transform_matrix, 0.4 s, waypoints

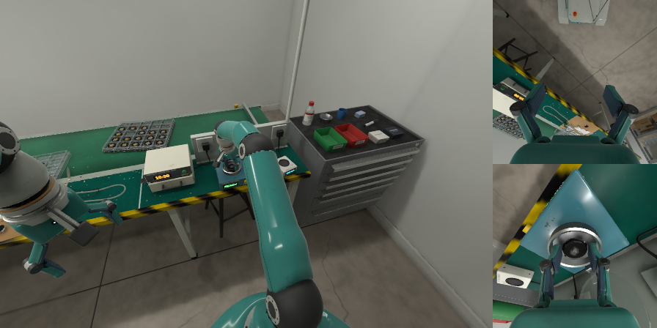R 484 -625 79, 1 -17 -99, 100 5 0, 46. L 433 -72 368, 0 0 -100, 0 100 0, 96. Camera 101 -73 725, 35 -64 -69, -88 -48 0
right matrix: -0.050 0.999 0.010 0.484 0.985 0.051 -0.166 -0.625 -0.167 0.002 -0.986 0.079; gripper: 0.046
left matrix: -1.000 -0.001 -0.001 0.433 -0.001 1.000 0.000 -0.072 0.001 0.000 -1.000 0.368; gripper: 0.096

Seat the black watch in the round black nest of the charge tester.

right matrix: -0.051 0.999 0.012 0.485 0.985 0.052 -0.167 -0.625 -0.167 0.003 -0.986 0.079; gripper: 0.036
